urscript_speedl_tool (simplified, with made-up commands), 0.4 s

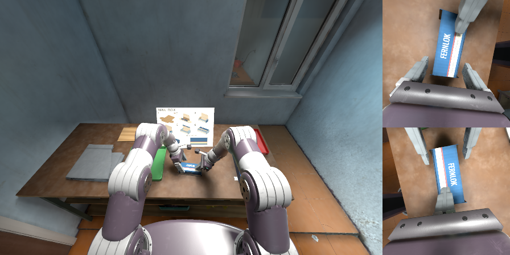R 41 784 451, -50 87 6, 11 -1 99, 0. L -51 788 476, 33 93 -13, -12 -10 -99, 84. Base. Camera 850, 0 69 72, 100 0 0

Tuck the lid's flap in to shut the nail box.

right: speedl(in_tool([0.006, 0.011, -0.038, 0.00, 0.00, 0.00]), a=5)
right: rq_move(255)
left: speedl(in_tool([-0.002, 0.012, -0.042, 0.00, 0.00, 0.00]), a=5)
left: rq_move(28)
set_base([0.000, 0.000, 0.000])
